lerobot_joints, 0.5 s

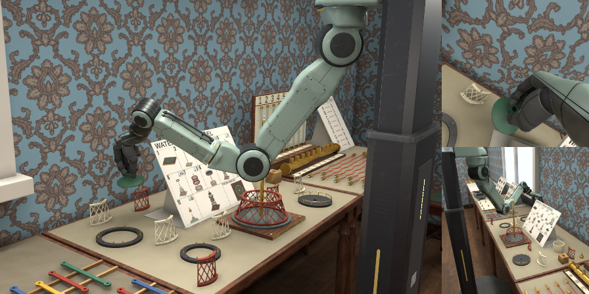R joints -35 28 93 -37 -93 32, 662 258 933, 8 -21 -97, 97 -20 12, 16, tips 19 36 148, 31 70 150, 8 72 150, -13 52 67. Torso joints 627. Base. Camera -461 1250 1348, 59 -78 -22, -80 -60 1
{"j1.pos": -35.3, "j2.pos": 28.4, "j3.pos": 92.7, "j4.pos": -37.5, "j5.pos": -92.8, "j6.pos": 32.0, "grip.pos": 14, "thumb_x.pos": 19.1, "thumb_y.pos": 36.1, "thumb_z.pos": 148.4, "index_x.pos": 30.9, "index_y.pos": 70.2, "index_z.pos": 150.1, "middle_x.pos": 8.1, "middle_y.pos": 71.9, "middle_z.pos": 150.0, "ring_x.pos": -13.5, "ring_y.pos": 52.0, "ring_z.pos": 67.5, "t1.pos": 626.9, "forward.pos": 0.0, "left.pos": 0.0, "turn_left.pos": 0.0}

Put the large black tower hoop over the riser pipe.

{"j1.pos": -33.3, "j2.pos": 21.6, "j3.pos": 87.2, "j4.pos": -28.7, "j5.pos": -81.5, "j6.pos": 44.5, "grip.pos": 1, "thumb_x.pos": 21.8, "thumb_y.pos": 51.7, "thumb_z.pos": 143.7, "index_x.pos": 29.2, "index_y.pos": 62.1, "index_z.pos": 147.3, "middle_x.pos": 7.9, "middle_y.pos": 65.0, "middle_z.pos": 147.0, "ring_x.pos": -13.5, "ring_y.pos": 52.1, "ring_z.pos": 67.5, "t1.pos": 626.9, "forward.pos": 0.0, "left.pos": 0.0, "turn_left.pos": 0.0}
